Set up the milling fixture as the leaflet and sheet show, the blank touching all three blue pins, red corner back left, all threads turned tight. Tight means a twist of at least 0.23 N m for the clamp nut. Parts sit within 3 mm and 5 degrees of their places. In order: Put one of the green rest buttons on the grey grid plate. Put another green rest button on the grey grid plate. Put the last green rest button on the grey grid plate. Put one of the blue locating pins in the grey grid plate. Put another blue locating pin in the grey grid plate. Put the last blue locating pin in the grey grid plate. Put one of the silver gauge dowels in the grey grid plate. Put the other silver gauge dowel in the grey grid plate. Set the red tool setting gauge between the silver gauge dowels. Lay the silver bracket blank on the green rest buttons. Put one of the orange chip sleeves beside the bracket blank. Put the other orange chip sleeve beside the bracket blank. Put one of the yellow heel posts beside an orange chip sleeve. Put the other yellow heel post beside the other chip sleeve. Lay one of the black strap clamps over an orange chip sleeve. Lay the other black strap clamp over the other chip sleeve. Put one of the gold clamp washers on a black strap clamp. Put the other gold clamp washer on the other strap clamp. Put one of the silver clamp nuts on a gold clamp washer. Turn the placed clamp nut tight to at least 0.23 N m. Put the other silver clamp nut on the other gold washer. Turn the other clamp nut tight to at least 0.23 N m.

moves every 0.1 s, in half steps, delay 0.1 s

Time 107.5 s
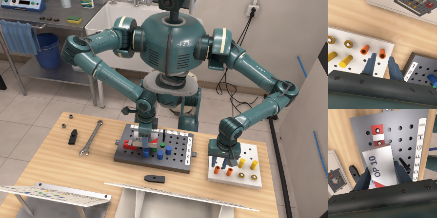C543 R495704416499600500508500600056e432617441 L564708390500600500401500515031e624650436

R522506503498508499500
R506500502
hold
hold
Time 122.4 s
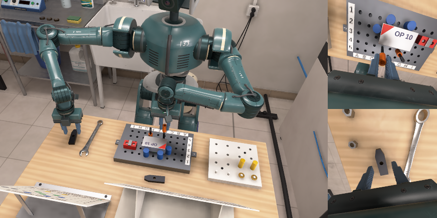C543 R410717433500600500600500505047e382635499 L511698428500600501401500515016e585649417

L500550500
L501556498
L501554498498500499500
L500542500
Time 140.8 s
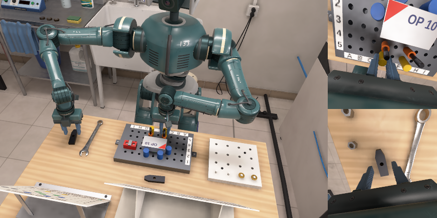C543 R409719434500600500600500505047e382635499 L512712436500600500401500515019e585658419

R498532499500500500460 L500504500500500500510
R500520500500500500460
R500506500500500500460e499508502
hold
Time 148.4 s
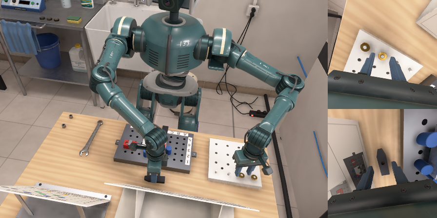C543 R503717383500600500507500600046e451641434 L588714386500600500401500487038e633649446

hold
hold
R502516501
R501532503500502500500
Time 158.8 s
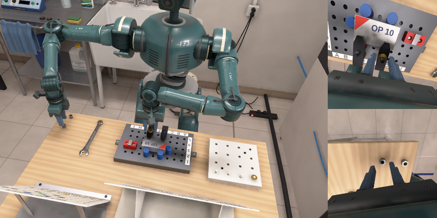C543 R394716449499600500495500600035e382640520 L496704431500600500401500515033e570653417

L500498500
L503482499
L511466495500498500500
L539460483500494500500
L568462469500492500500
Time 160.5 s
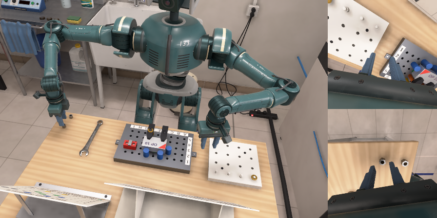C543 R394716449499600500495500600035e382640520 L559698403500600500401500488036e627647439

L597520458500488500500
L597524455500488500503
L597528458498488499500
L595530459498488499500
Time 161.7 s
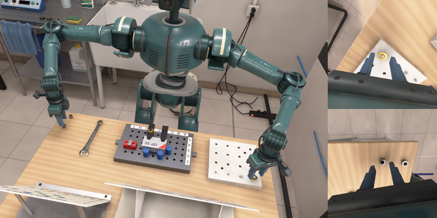C543 R394716449499600500495500600035e382640520 L601714384500600500404500471039e636649450

hold
L500508500
L498516499
L498518499
L500512500
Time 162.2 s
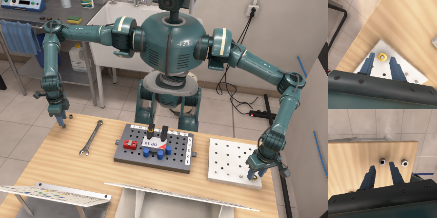C543 R394716449499600500495500600035e382640520 L600716384501600500404500471039e636649450

hold
L500502500
L500502500500500500461
hold
hold
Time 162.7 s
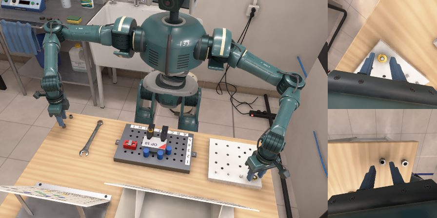C543 R394716449499600500495500600035e382640520 L600718384500600500404500471035e636650450

hold
hold
hold
L499496502
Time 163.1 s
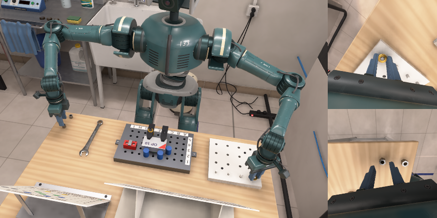C543 R394716449499600500495500600035e382640520 L600718384501600500404500471021e636650450

L495482504e501490498
L485468507499502502500e503484499
L454462521501506503500
L426464536500510500500
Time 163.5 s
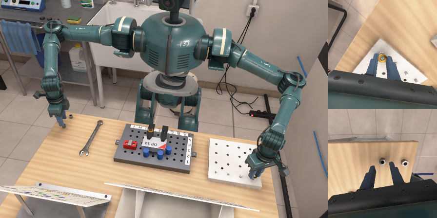C543 R394716449499600500495500600035e382640520 L599714385500600500404500471021e636648450

L406468544501514498500
L402472546500514500500
L398474549502514501500
L400476550502514501500
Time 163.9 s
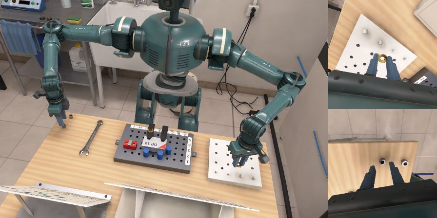C543 R394716449499600500495500600035e382640520 L581707394500600499402500480021e634647447

L401478548502516501500
L401480548500516500500
L397480550500514500500e446500448
L397482550500514500500
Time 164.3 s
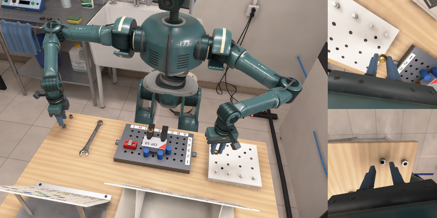C543 R394716449499600500495500600035e382640520 L560702404500600500400500491021e627649439

L398484549502514501500
L398484549502516501500
L397484550500516500500
L399488551500514500500
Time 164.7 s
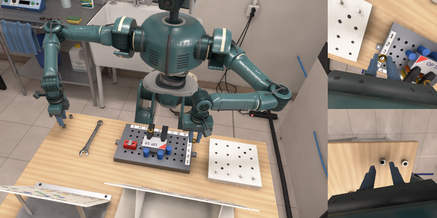C543 R394716449499600500495500600035e382640520 L538699415500600500400500502021e612649427

L400492550502514501500
L408496545502514501500
L430504534500510500500
L452512523499506502500
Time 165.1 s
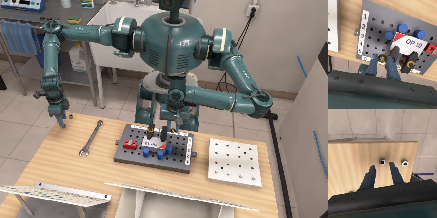C543 R394716449499600500495500600035e382640520 L515697426501600500401500513021e587651418

L478510511
hold
L500500500500502500500
hold
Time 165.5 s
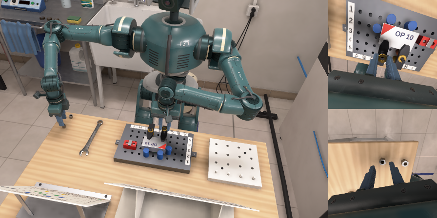C543 R394716449499600500495500600035e382640520 L511698429500600500401500515021e585652417

hold
L501502498
L501506498
L500510500
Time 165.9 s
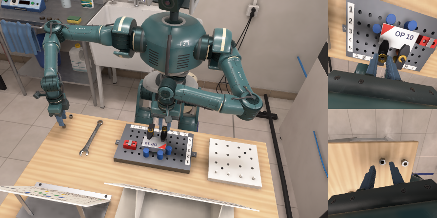C543 R394716449499600500495500600035e382640520 L511698428500600500401500516021e585652417

L500512500
L500518500
L500524500
L500520500
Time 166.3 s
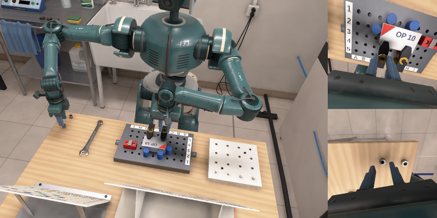C543 R394716449499600500495500600035e382640520 L511702428500600500401500516021e585654418

L500510500
L500504500
hold
hold
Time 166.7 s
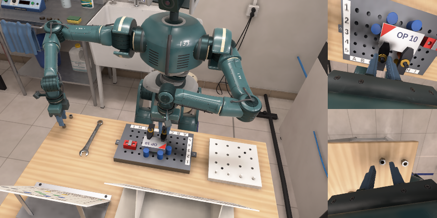C543 R394716449499600500495500600035e382640520 L511704428500600500401500516021e585654418

hold
R497516501500504500500
R496534499500506500500
R497540501
R499534502500502500465 L500500500500500500512
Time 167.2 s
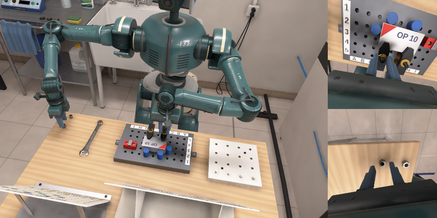C543 R394720449499600500498500600035e382640518 L511704428500600500401500516021e585654418

R500520500
hold
hold
hold
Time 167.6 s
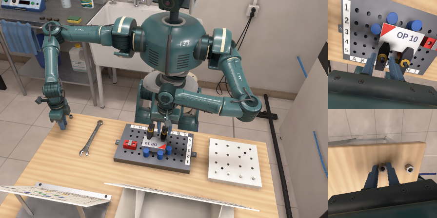C543 R394724449500600500498500600018e382640517 L511704428500600500401500516033e585654418

hold
R500498500 L500496500
R503482499500498500500 L503482499
R511466498500492500500 L511464498
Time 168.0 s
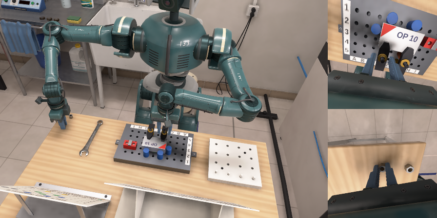C543 R394724449499600500498500600016e382640517 L511704428500600500401500516033e585654418

R543458494500474500500 L541452494
R578458486500456500500 L571448489500500500503
R596462481500446500500 L591452485
R603466481500440500500 L598456485500500500504
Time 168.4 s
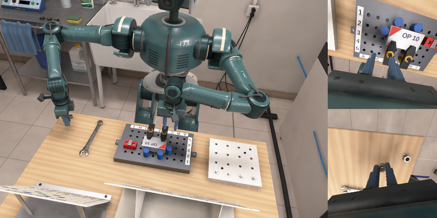C543 R402716447500600500480500598016e382639517 L519695427500600500401500516034e593649419

R606470481500438500500 L601458485
R606472481500438500500 L603460484
R606474481503438499500 L605462483
R606474481501438498500 L603464484501500498504
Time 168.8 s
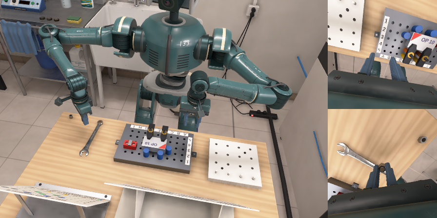C543 R425709443499600500439500579016e382638503 L540685424500600499401500516038e614644428

R606476481500438500500e530450394 L605468485
R607476479500438500500 L606470484
R605474478500438500500 L605474483
R609478480501438498500 L598478485
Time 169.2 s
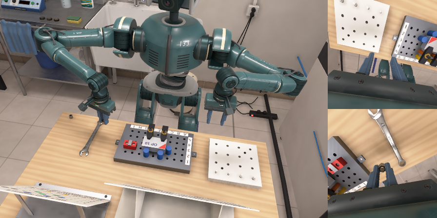C543 R448704439499600500410499544016e388630481 L562678420500600500401500516042e632641443

R606480481500438500500 L575492491500500500500
R607482479500438500500e578478405 L550502491500500500503
R607484479500438500500e585482413 L525504495
R608482478500436500500e589488421
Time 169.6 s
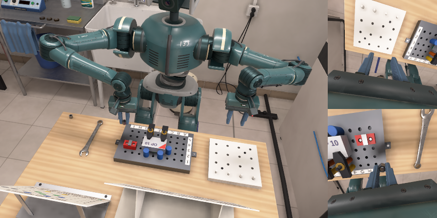C543 R471699435499600500400499499016e402626459 L579676418500600500401500516045e641639457

R610486479501436498500e592492430 L500500500
R607488479501438498500
R604492480498440499500
R597498482498444499500
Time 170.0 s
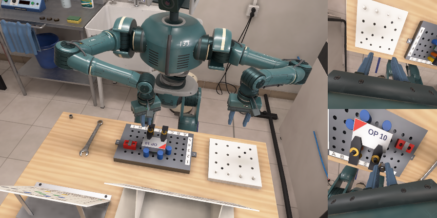C543 R497696430499600501414500448016e427624441 L580676418500600500401500516045e641639457

R574506485498456499500
R547512489500472500500
R522510493500486500500
hold
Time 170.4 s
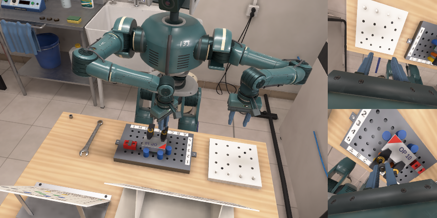C543 R511697428499600500431500427016e438626437 L580676418500600500401500516045e641639457

hold
R499500502
hold
R500504500
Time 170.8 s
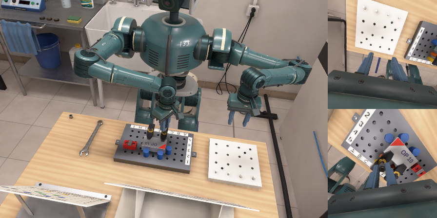C543 R512698428500600500433500426016e438626437 L580676418500600500401500516045e641639457

R497506501
R499510502
R500512500
R500514500
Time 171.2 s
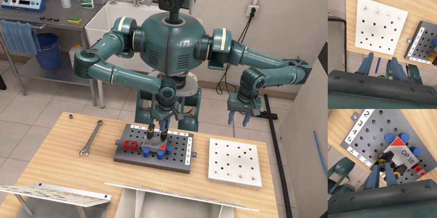C543 R511700428500600500433500426016e438627437 L580676418500600500401500516045e641639457

R501512498500508500500
R500508500498548499500
R500504500498592499500e502490501
R500504500498616499500 Le503492499
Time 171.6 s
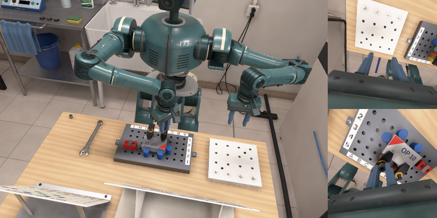C543 R512701428500600500412500452016e439627437 L580676418500600500401500516045e641639457

R500504500498620499500
R498504499498620499500
R498504499498620499500
R498504499500622500500
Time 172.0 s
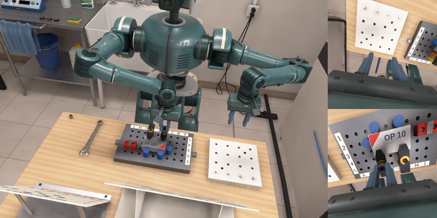C543 R512701428500600500403500526016e439626437 L580676418500600500401500516045e641638458

R498504499498620499500
R498502499498620499500e502490501
R498502499498620499500
R497502501500620500500
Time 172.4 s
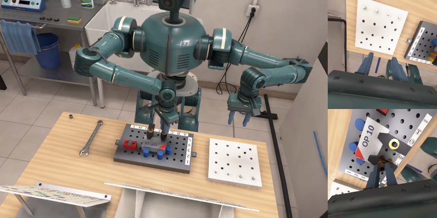C543 R512701428500600500469500595016e440624437 L580676418500600500401500516045e641638458

R497502501498618499500e503486502
R497502501498618499500
R497502501498620499500
R497502501500620500500
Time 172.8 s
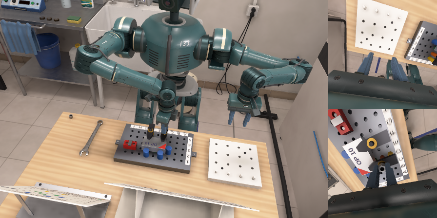C543 R512701428500600500543500590016e440622437 L580676418500600500401500516045e641638458

R497502501500618500500
R497502501500620500500e508480503
R499502502498620499500
R499502502498620499500
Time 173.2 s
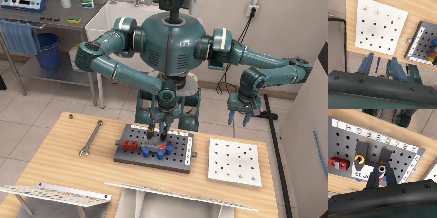C543 R512701428500600500599500515016e442619438 L580676418500600500401500516045e641638458

R499502502500620500500
R499502502500620500500
R499502502500620500500
R499502502500618500500
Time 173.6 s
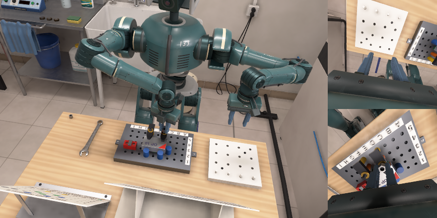C543 R512701428500600500575500433016e443616438 L580676418500600500401500516045e641638458

R499502502498610499500
R499502502498570499500
R500502500500526500500
hold
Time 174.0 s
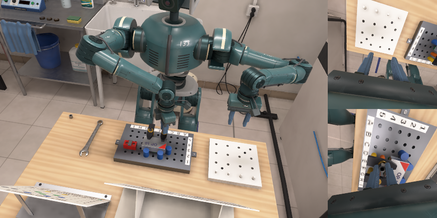C543 R511701428500600500530500405016e444614439 L580676418500600500401500516045e641638458

hold
R500502500500500500510
R500502500500500500509
hold
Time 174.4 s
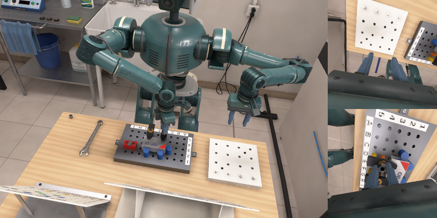C543 R511702428500600500530500405026e444614439 L580676418500600500401500516045e641638458

hold
R500498500500490500500
R500498500500450500500
R500500500500408500500
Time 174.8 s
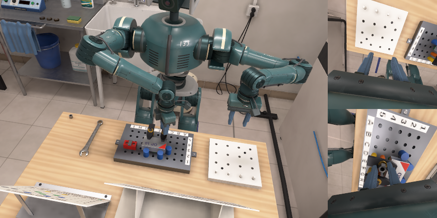C543 R511701428500600500537500407025e444614439 L580676418500600500401500516045e641638458

R500502500502386501500e495512497
R500500500502380501500
R500500500500382500500
R500500500500382500500
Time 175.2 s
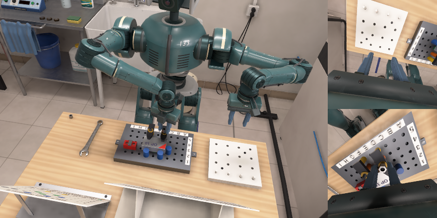C543 R511701428500600500593500464025e443617438 L580676418500600500401500516045e641638458

R500500500500382500500
R501500498500382500500
R500500500502380501500
R500500500501382503500e498508499
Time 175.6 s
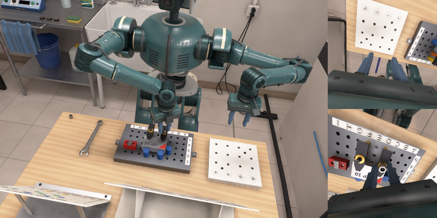C543 R511701428500600500582500557025e441621437 L580676418500600500401500516045e641638458

R500500500500382500500
R500500500500382500500
R500500500502382501500
R500500500502382501500e498506499
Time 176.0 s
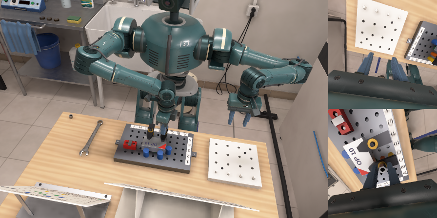C543 R511701428500600500520500598025e440623437 L580676418500600500401500516045e641638458

R500500500500380500500
R500500500500382500500
R500502500502380501500
R500500500502382501500
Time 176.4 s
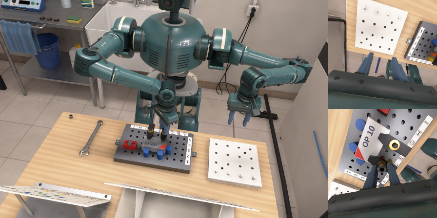C543 R511701428500600500430500571025e439626437 L580676418500600500401500516045e641638458

R500500500500382500500e500502500
R500500500500380500500
R500500500501382503500
R500500500501382503500
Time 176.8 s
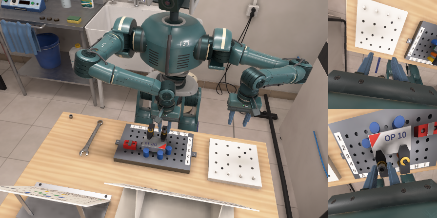C543 R511701428500600500400500492025e439627437 L580676418500600500401500516045e641638458

R500500500502382501500
R500500500502390501500
R500500500500428500500
hold
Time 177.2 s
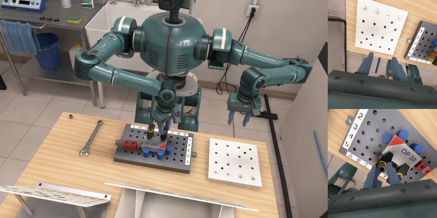C543 R511701428500600500429500429025e439628437 L580676418500600500401500516045e641638458

hold
hold
R500500500500500500475
hold
hold
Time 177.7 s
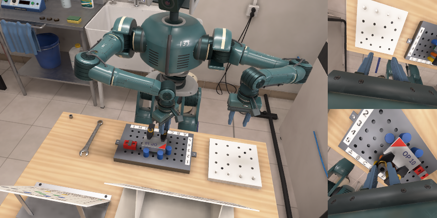C543 R511701428500600500433500426021e438629437 L580676418500600500401500516045e641638458

hold
R500500500500526500500
R500500500500572500500e504488501
R500500500500606500500
